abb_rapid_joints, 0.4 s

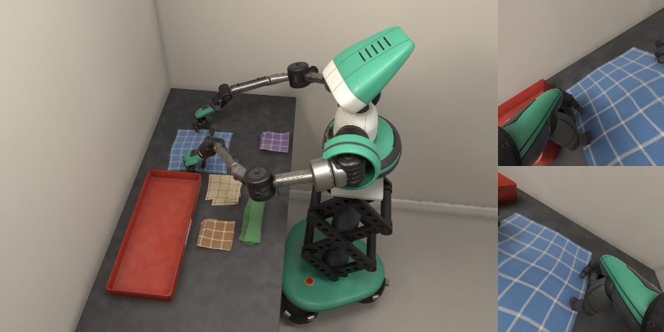R joints 72 36 -76 64 66 -45 29, 670 -190 865, -3 17 -98, 100 9 -1, 27, tips 15 18 124, 15 75 125, 6 43 75, -10 40 66, -21 39 59. L joints 83 20 -96 70 52 -52 74, 641 30 865, 0 -17 -99, -100 -9 2, 27, tips 15 -18 124, 15 -76 125, 6 -44 74, -10 -40 66, -22 -39 60. Torso joints 279. Base. Camera 150 1209 2229, 15 -66 -74, -98 -21 0
T_ROB_R: MoveAbsJ [72.5,36.1,-76.2,64.3,66.5,-45.4,28.5], vmax, fine, tool0;
T_ROB_R: g_MoveTo 26.5;
T_ROB_R: Set_thumb [14.9,17.8,124.2];
T_ROB_R: Set_index [15.1,75.2,125.3];
T_ROB_R: Set_middle [6.1,43.3,74.5];
T_ROB_R: Set_ring [-10.1,40.0,66.1];
T_ROB_R: Set_little [-21.4,39.1,59.5];
T_ROB_L: MoveAbsJ [83.2,20.5,-96.2,69.8,51.6,-52.2,73.5], vmax, fine, tool0;
T_ROB_L: g_MoveTo 27.1;
T_ROB_L: Set_thumb [14.9,-17.8,124.2];
T_ROB_L: Set_index [14.8,-76.1,125.3];
T_ROB_L: Set_middle [6.4,-43.6,74.4];
T_ROB_L: Set_ring [-10.1,-40.2,66.1];
T_ROB_L: Set_little [-21.6,-39.0,59.6];
Set_torso [278.7];
Set_base [0.0,0.0,0.0];

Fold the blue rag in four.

T_ROB_R: MoveAbsJ [72.2,35.6,-76.2,63.4,66.6,-45.0,28.0], vmax, fine, tool0;
T_ROB_R: g_MoveTo 26.1;
T_ROB_R: Set_thumb [15.0,19.2,124.2];
T_ROB_R: Set_index [15.0,75.7,125.4];
T_ROB_R: Set_middle [6.3,43.4,74.9];
T_ROB_R: Set_ring [-10.4,40.2,66.1];
T_ROB_R: Set_little [-21.3,39.1,60.0];
T_ROB_L: MoveAbsJ [82.8,20.1,-96.2,69.0,51.5,-51.8,73.4], vmax, fine, tool0;
T_ROB_L: g_MoveTo 26.1;
T_ROB_L: Set_thumb [14.8,-18.8,124.2];
T_ROB_L: Set_index [14.8,-74.8,125.3];
T_ROB_L: Set_middle [6.4,-43.7,74.7];
T_ROB_L: Set_ring [-10.0,-41.0,65.9];
T_ROB_L: Set_little [-20.5,-38.7,59.2];
Set_base [0.0,0.1,0.0];
